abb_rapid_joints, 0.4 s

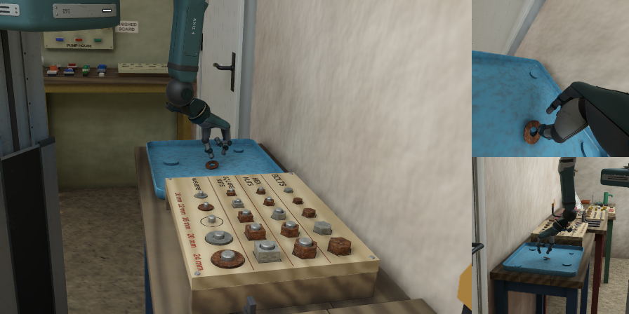R joints -56 82 105 -50 0, 313 398 49, 6 9 -99, 56 82 10, 14, tips 15 26 124, 15 67 125, 7 43 74. Torso joints 906. Base. Camera 817 -826 486, -32 89 -32, 93 36 5
MoveAbsJ [-55.7,81.9,104.8,-49.7,0.1], vmax, fine, tool0;
g_MoveTo 14.1;
Set_thumb [14.8,26.2,124.0];
Set_index [15.3,67.3,125.1];
Set_middle [6.5,43.3,73.8];
Set_torso [905.9];
Set_base [0.0,0.0,0.0];

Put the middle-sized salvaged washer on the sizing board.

MoveAbsJ [-55.8,84.6,101.9,-49.5,0.2], vmax, fine, tool0;
g_MoveTo 14.4;
Set_thumb [14.8,26.0,124.0];
Set_index [15.2,67.6,125.1];
Set_middle [6.4,43.7,73.4];
Set_base [0.2,0.0,0.0];
